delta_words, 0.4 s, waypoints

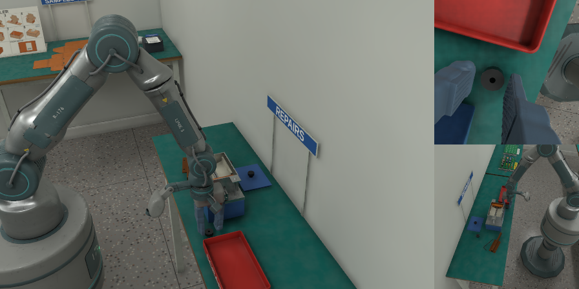R -70 868 917, -2 100 -1, -96 -3 -29, 34. Base. Camera 898, -2 53 85, 100 3 0

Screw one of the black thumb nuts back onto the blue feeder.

R down 21 tipleft 2
